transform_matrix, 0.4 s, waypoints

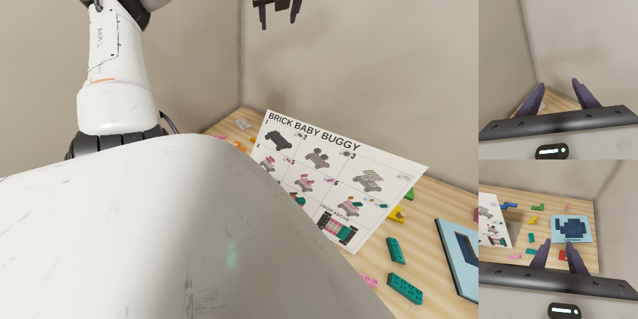R 532 -233 325, 58 27 -77, 42 -91 0, 40. L 492 575 477, 53 65 -54, 83 -52 19, 72. Base. Head 63 47. Camera 106 71 542, 31 61 -73, 89 -45 0
right matrix: 0.695 0.422 0.582 0.532 0.326 -0.907 0.268 -0.233 0.641 0.003 -0.767 0.325; gripper: 0.040
left matrix: 0.153 0.832 0.533 0.492 0.553 -0.520 0.651 0.575 0.819 0.195 -0.540 0.477; gripper: 0.072
base: 0.000 0.000 0.000
head: 1.100 0.821

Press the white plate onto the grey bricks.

right matrix: 0.696 0.421 0.582 0.532 0.326 -0.907 0.268 -0.233 0.640 0.003 -0.768 0.325
left matrix: 0.136 0.849 0.511 0.487 0.554 -0.493 0.671 0.590 0.821 0.192 -0.538 0.472
head: 1.098 0.821
